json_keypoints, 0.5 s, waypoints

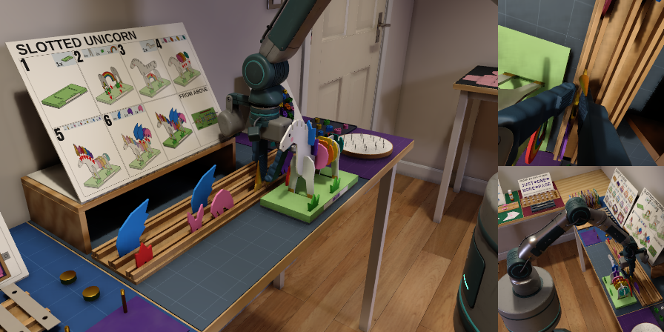R 606 -140 42, 0 0 -100, 98 -18 0, 11. Base. Camera 245 666 471, 40 -82 -41, -90 -45 0
{"arm": {"points": [606.1, -139.3, 162.0, 591.0, -137.0, 42.0, 621.5, -142.5, 42.0]}, "base": [0.0, 0.0, 0.000]}

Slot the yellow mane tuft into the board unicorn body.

{"arm": {"points": [604.4, -139.4, 155.5, 595.0, -138.1, 35.5, 614.7, -141.7, 35.6]}, "base": [0.1, -0.1, 0.000]}
